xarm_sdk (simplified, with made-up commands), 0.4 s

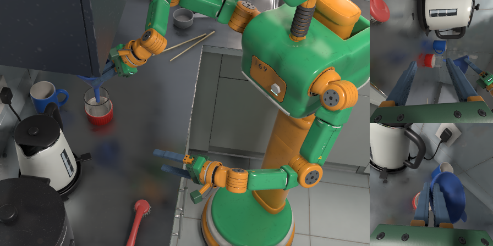R 491 -316 1053, 57 -46 -68, -27 -89 37, 7. L 460 -34 956, 40 -86 -32, 21 -25 94, 60. Camera 889 555 2071, -40 -47 -79, -80 60 4
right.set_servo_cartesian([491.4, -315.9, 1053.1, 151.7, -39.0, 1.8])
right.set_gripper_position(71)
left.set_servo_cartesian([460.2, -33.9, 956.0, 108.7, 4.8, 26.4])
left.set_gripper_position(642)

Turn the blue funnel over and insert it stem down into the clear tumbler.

right.set_servo_cartesian([493.0, -319.6, 1036.8, 143.9, -34.5, 6.4])
right.set_gripper_position(0)
left.set_servo_cartesian([460.3, -33.9, 956.0, 108.7, 4.8, 26.4])
